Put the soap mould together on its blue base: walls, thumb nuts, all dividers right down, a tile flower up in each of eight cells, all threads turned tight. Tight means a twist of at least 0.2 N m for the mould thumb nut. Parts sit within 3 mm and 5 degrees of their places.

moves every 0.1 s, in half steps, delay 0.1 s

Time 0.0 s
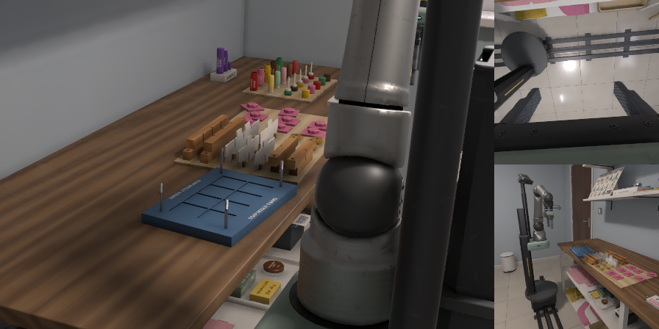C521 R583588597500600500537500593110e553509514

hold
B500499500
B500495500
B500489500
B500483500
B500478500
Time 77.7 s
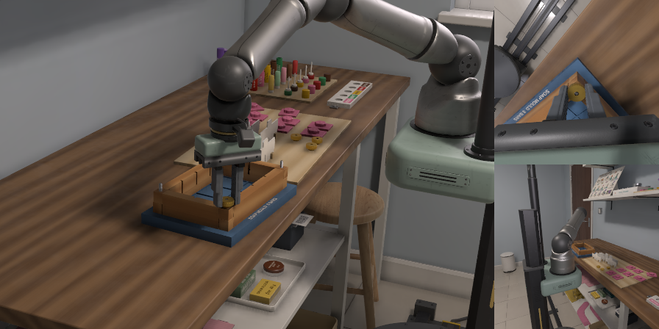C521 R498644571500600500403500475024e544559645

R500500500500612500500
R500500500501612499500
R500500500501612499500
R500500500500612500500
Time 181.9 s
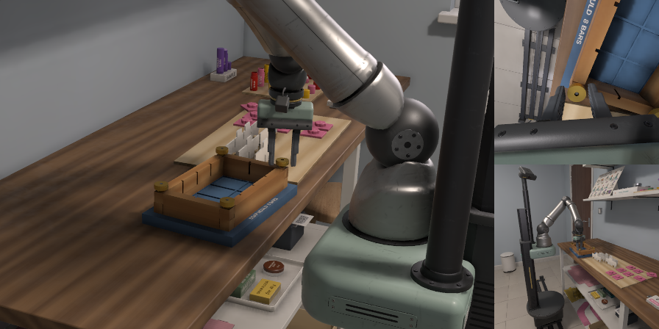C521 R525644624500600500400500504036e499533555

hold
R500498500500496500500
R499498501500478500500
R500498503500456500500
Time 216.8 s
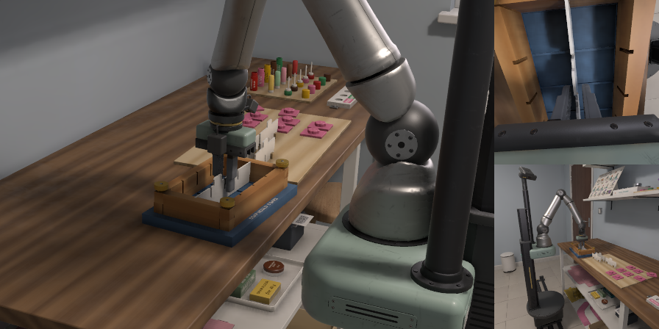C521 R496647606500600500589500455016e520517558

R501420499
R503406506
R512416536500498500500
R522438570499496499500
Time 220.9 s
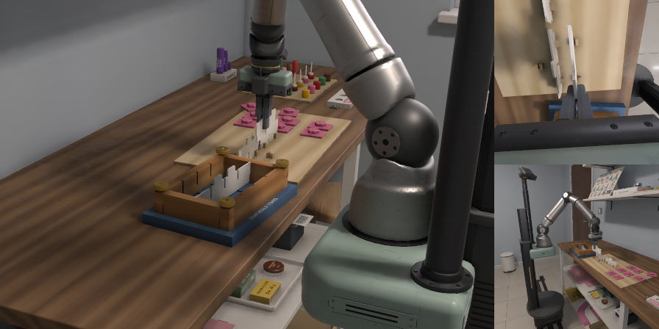C521 R514631659500600500596501471002e524523583

R475450413499450499500
R468482393499438499500
R465498387500432500500
R468500385500432500500
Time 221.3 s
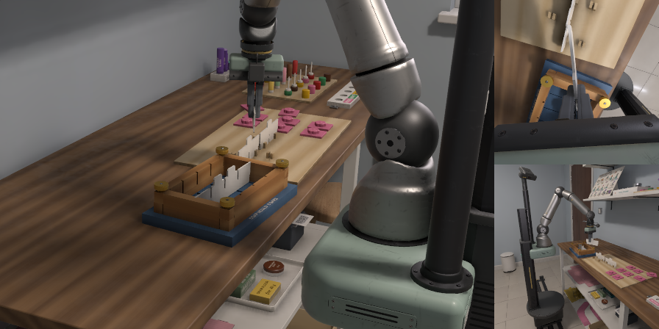C521 R508624637500600501599500516002e534513568

R468500385499432499500
R465500384499432499500
R465500384500432500500
R468500387500434500500
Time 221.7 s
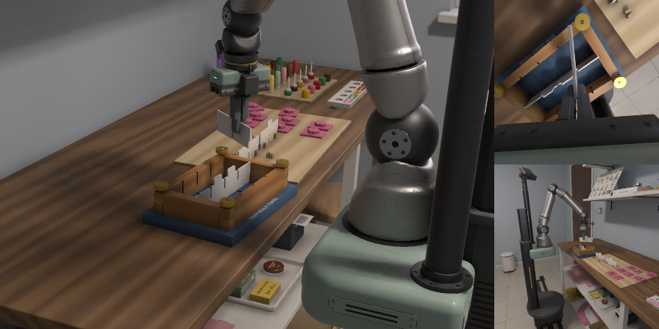C521 R499624608500600501573499569002e544507557

R470506396499438499500
R474518409497446500500
R482540443499466501500
R492556474500486500500
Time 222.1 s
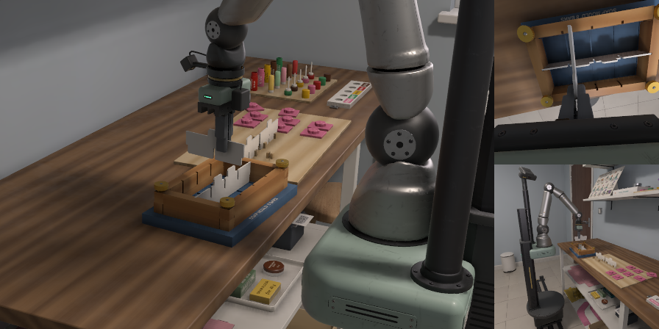C521 R495629592500600501547499588002e545506553

R496552493
R500536500
R501518501
hold
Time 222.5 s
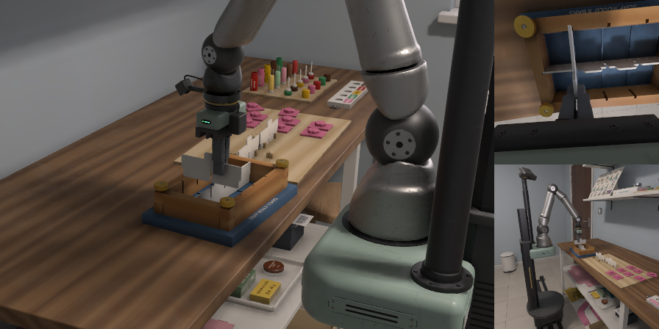C521 R494637591500600500545500589002e538508555

hold
R500504500
R500510500
R500512500
R500512500
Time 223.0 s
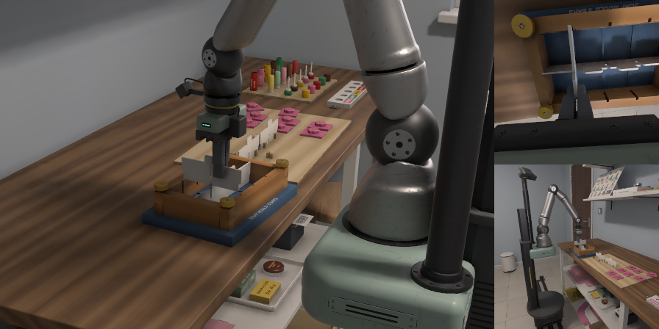C521 R494639591500600501545499589002e537509556

R500512500
R500512500
R500514500
R500514500
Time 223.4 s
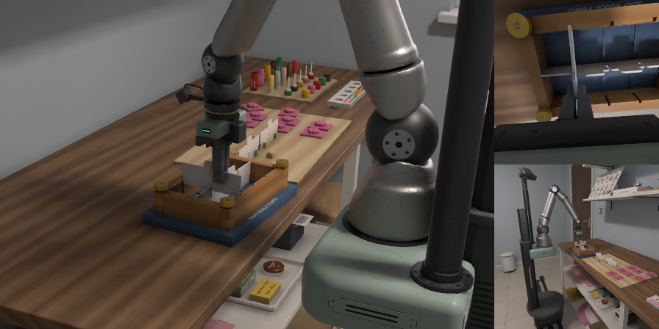C521 R494642591500600500545499589002e534510557

R500514500e484506501
R500512500e486506500
R500510500e489504503
R500512500e490504504
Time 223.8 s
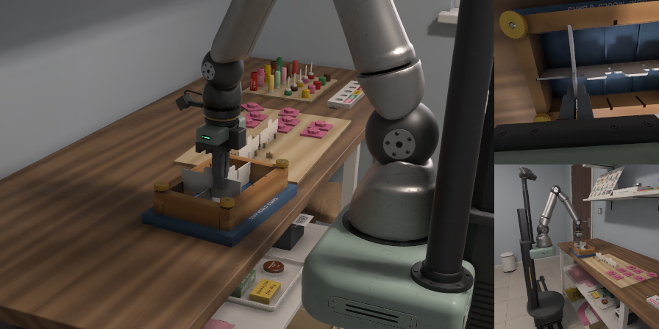C521 R494645591500600500545499589002e532511557

R500516500e487508507
R500518500e486508508
R501518499e486508508
R500518500e487508507
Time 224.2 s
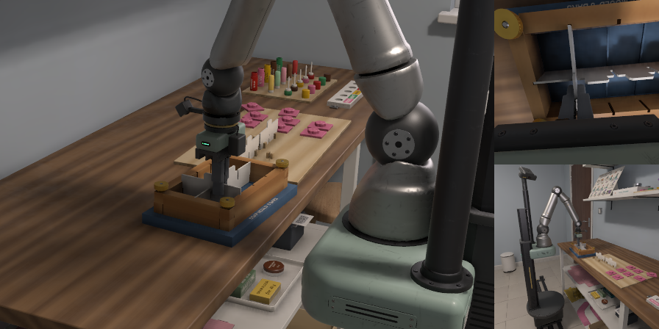C521 R494648591500600500545499589002e528513559

R500514500e489508505
R500508500e493504504
R500504500e496502504
Re497502503
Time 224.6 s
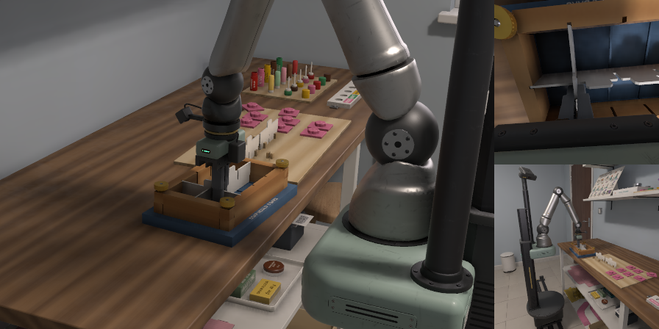C521 R494651591500600500545500589002e527514560

hold
hold
R500504500500500500514
hold
hold
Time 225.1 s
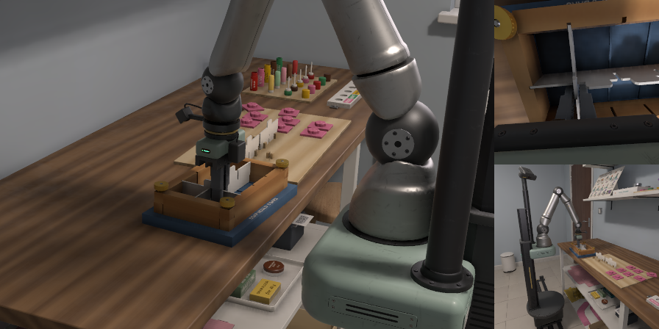C521 R494651591500600500546500589016e526514560

hold
hold
hold
hold
R500474500
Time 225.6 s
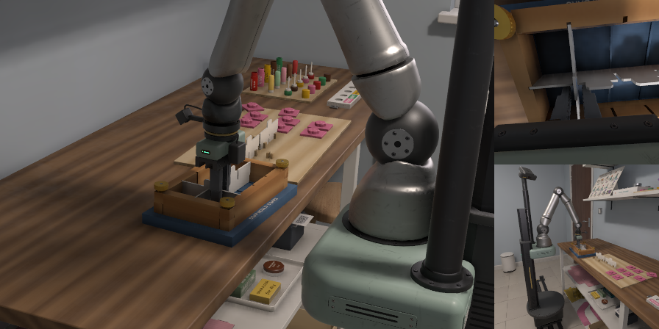C521 R494651591500600500546500589016e526514560

R500444500
R500416500
R500402508500504500500
R507414543500524500500
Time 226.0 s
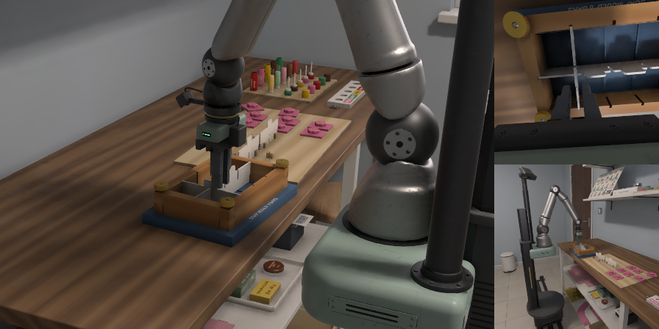C521 R494637591500600500546500589016e541507554

R513442581499544499500
R514472605499558499500
R517492614500564500504
R517500616500564500500
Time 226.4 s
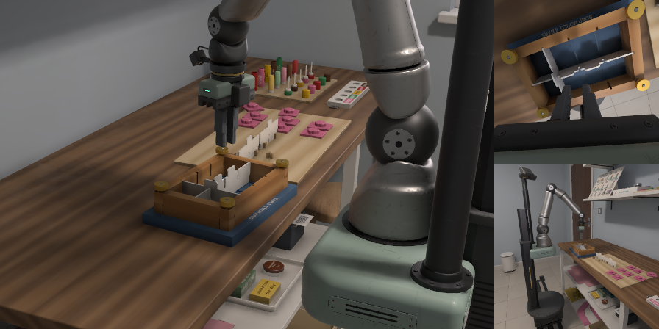C521 R497626610500600500574500567016e539508559

R517502616500564500500
R518502615501566499500
R518500615503566500500
R517500616501564501500
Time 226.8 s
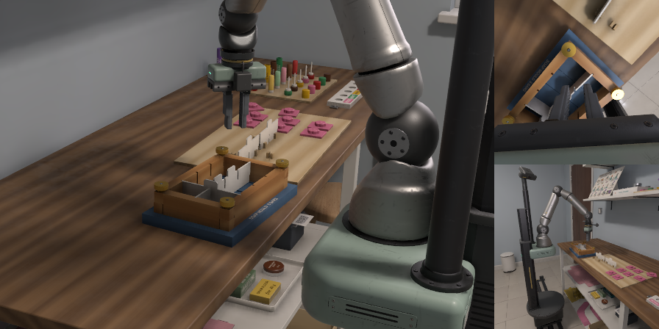C521 R501626636501600500597499522020e529515570

R518504615501562501500e450550561
R516518604500558500500e453554561
R512532585501550499500
R508548555503532500500
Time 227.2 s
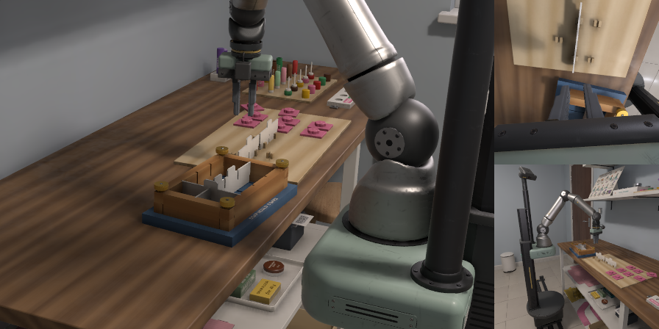C521 R505630662501600499596499472020e519527584

R502560526501514501500
R500550508
R500534503
R501516499
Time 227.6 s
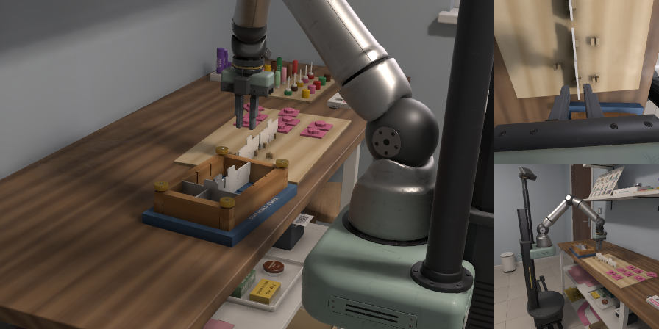C521 R506640666500600500594500466020e516533590

hold
R499500499500500500500
hold
R500504500
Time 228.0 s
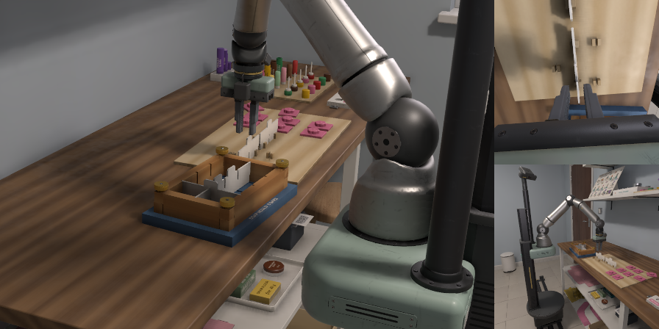C521 R506641665500600500594500466020e516533590

R500520500
R501536499
R500544500
R500544500
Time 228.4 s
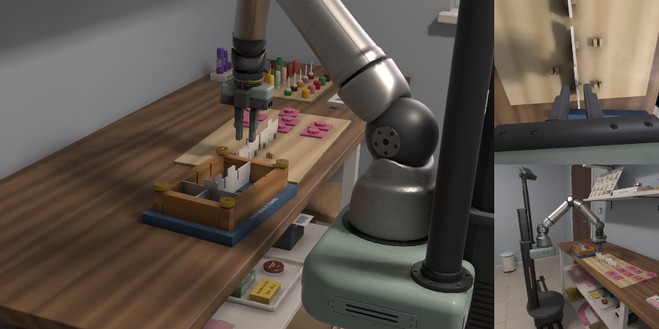C521 R506648665500600500594500466020e514536593

R500538500
R501524499
R501514499
R500506500
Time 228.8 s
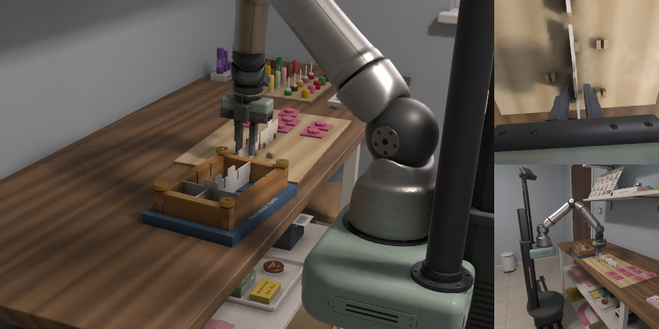C521 R506654665500600500594500466020e513539595

hold
R500500500500500500480
hold
hold
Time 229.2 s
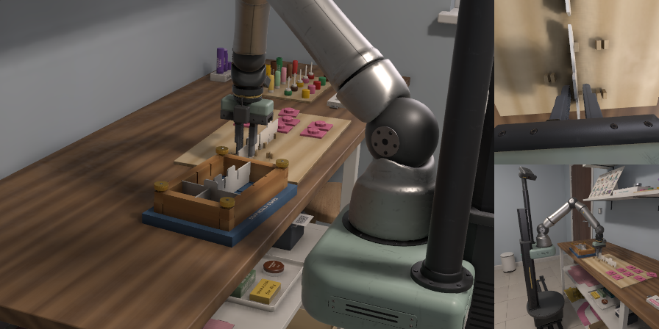C521 R506654665500600500594500466002e513539595

hold
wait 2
R499472501
R499440501
R500410500
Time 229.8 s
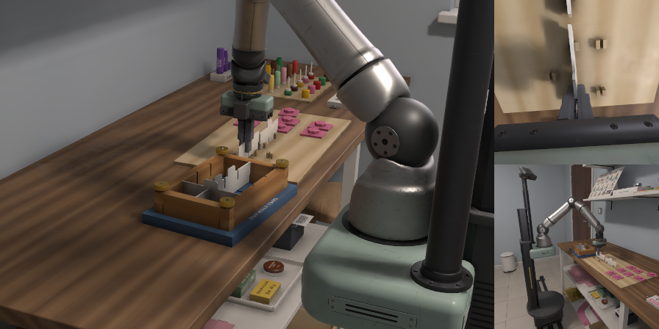C521 R506648665500600500594500466002e514536593

R500394494500498500500
R498398466500478500500
R495420433500454500500
R491454404499436499500
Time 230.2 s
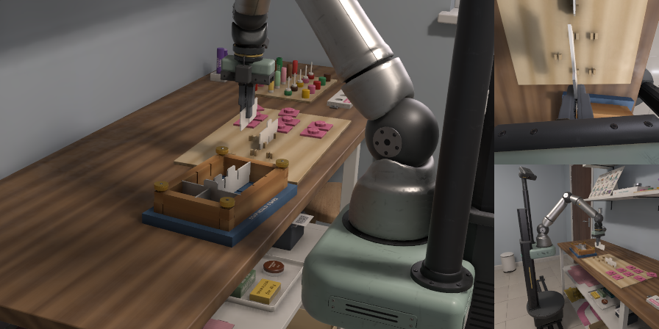C521 R505626658499600500599501483002e522523581

R490484385499424499500
R489498378499418499500
R489500378500418500500
R491500379500418500500
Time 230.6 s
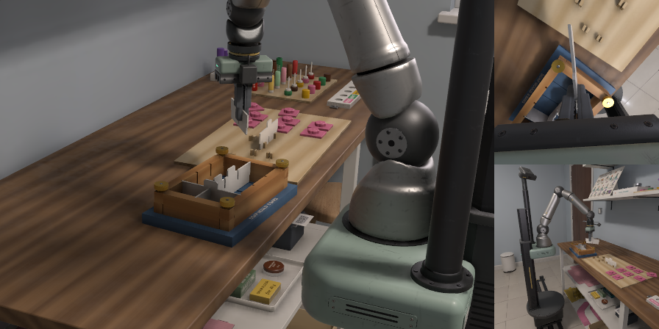C521 R503624631500600501590500543002e535511566

R491502379499420499500
R492506389499426499500
R493516405499436499500
R496538440499460501500
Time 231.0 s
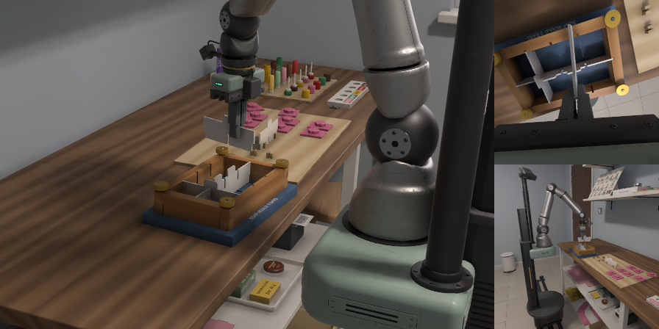C521 R501626607500600501553499585002e545506557

R496558473499482501500
R499552493499494499500
R501536499
R500518500
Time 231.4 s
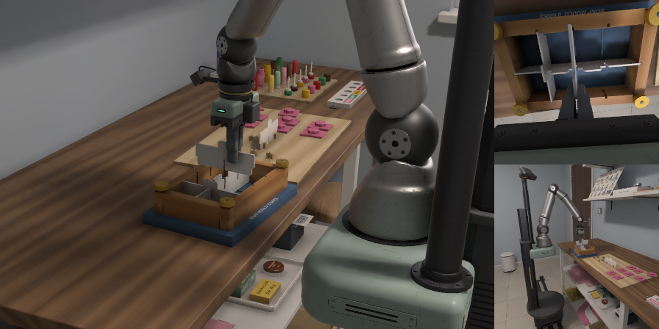C521 R501637603501600500545500589002e539509560

hold
R500500500
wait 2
R501504501
R501510501
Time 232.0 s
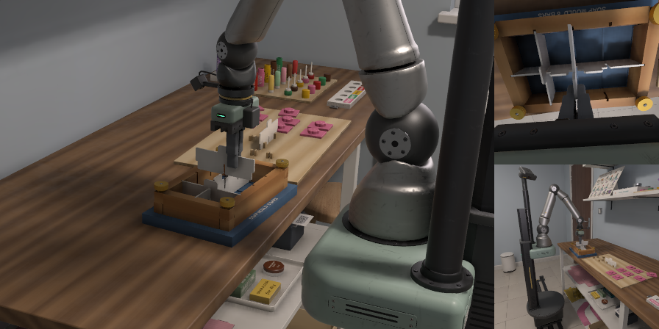C521 R500638603501600500545500589002e538509560

R500512500
R500512500501500501500e487504498
R500512500
R500514500
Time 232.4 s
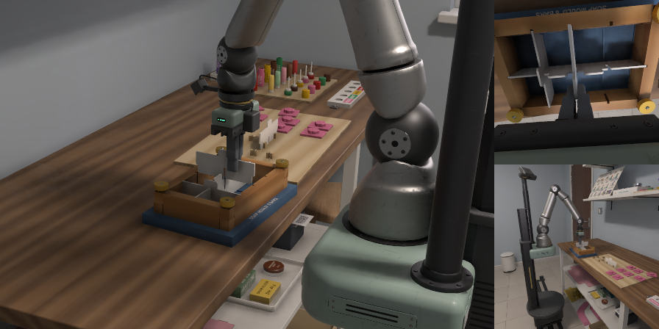C521 R501640603500600500545500589002e535510560

R500514500
R500514500
R501514499
R500512500
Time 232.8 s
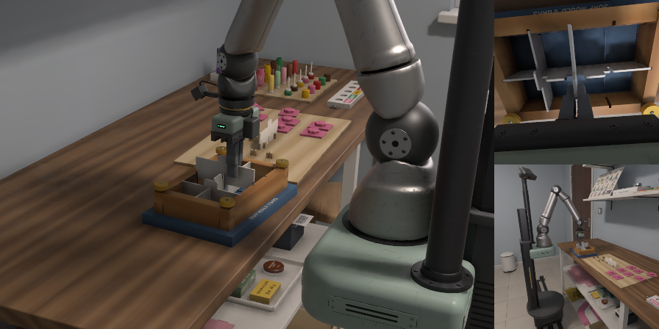C521 R501643603500600500545500589002e533511562

R500510500
R500512500
R500516500
R500518500
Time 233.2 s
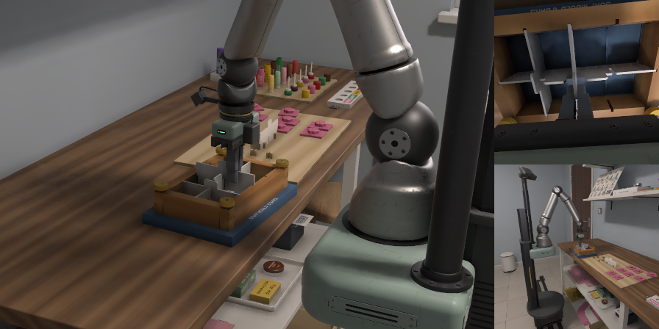C521 R501646603500600500545500589002e531513563

R500518500
R500516500
R500514500
R500510500
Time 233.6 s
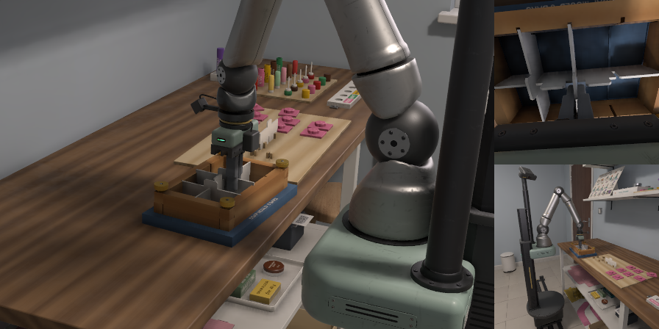C521 R501650603500600500545500589002e528514565

R500506500
R500502500
hold
hold
R500502500500500500514
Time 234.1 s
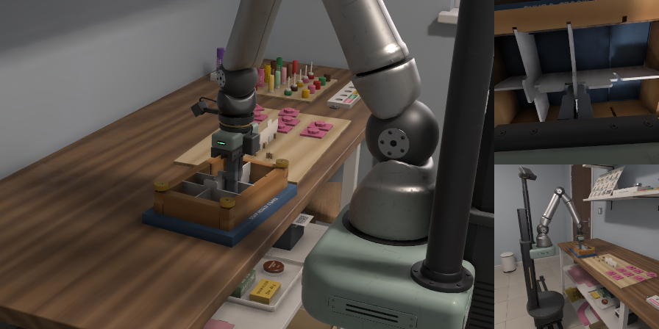C521 R501651603500600500545500589002e528514566

hold
hold
hold
hold
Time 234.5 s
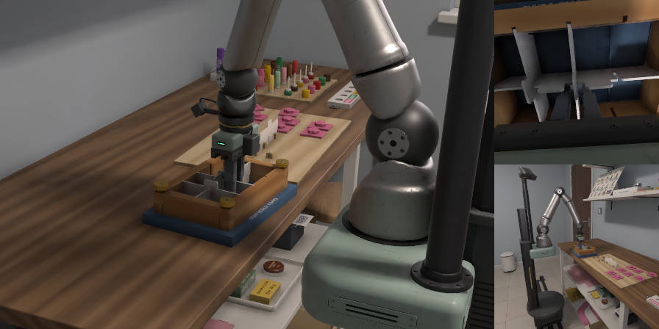C521 R501651603500600500545500589016e528515566

hold
R500472500
R500440500
R500410503
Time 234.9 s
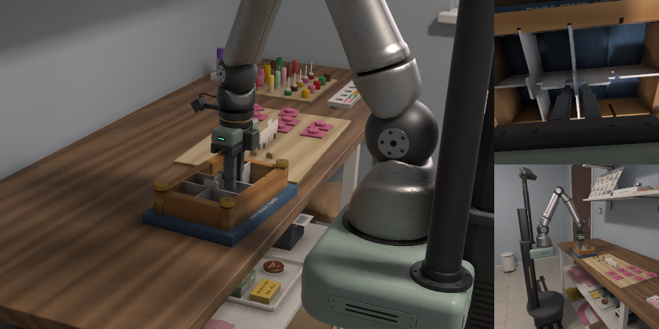C521 R501644603500600500545500589016e532512562

R501398513500506500500
R510418551500524500500
R517448591499540499500
R518478615499548499500
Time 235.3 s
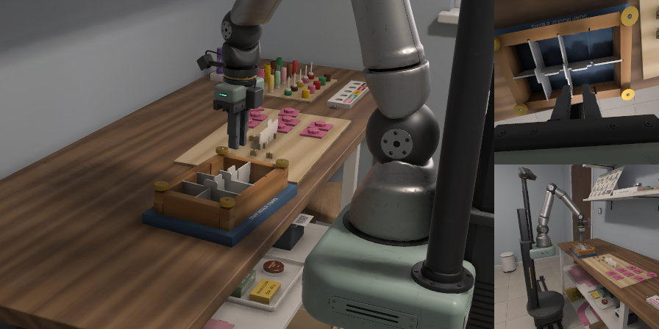C521 R503627614500600500559500580016e542508559

R521494621500552500504
R522500622500554500500
R522500622500554500500
R522500622503554500500
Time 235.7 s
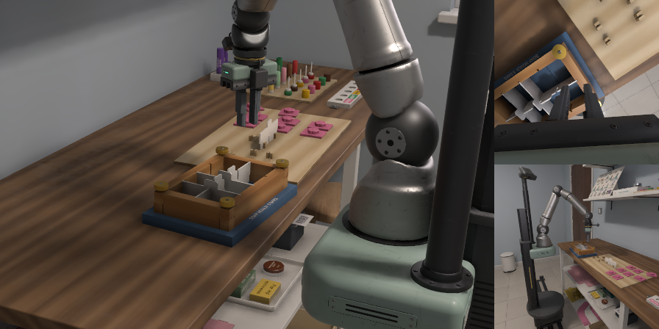C521 R508626641500600499587500550020e532514572

R522502622503554500500
R522502622500552500500
R522500622500552500500e465562577
R521500621501554501500
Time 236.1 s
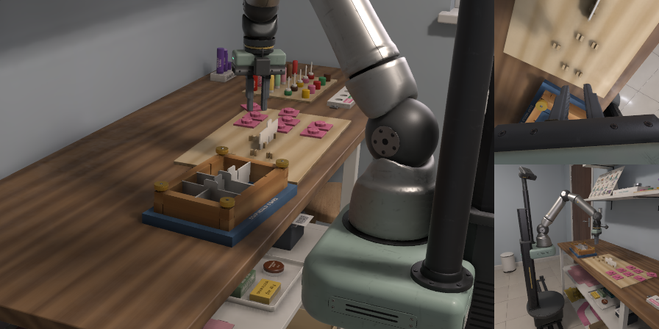C521 R513626669500600499599500511020e524527589

R519502619501552501500
R521514615503550500500
R518528604501544499500
R511548570500530500500
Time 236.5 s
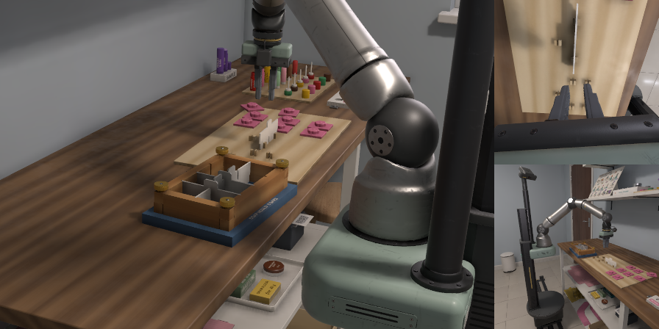C521 R517629694501600499596499473020e522544608

R506562536501516501500
R501554513
R500538503
R500518500
